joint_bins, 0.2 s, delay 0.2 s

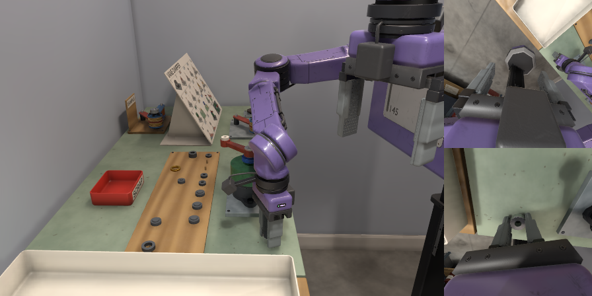R joints 85 11 79 91 -67 -93 -80, 441 43 13, 0 0 -100, 15 -99 0, 31. L joints 151 68 61 118 73 134 -159, 374 282 332, 0 0 -100, 38 -92 0, 94. Torso joints 776. Base. Camera 616 648 500, -11 -91 -41, -99 14 -3

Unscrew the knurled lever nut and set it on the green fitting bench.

128 128 128 128 128 128 128 58 128 128 128 128 128 128 128 255 128 128 128 128
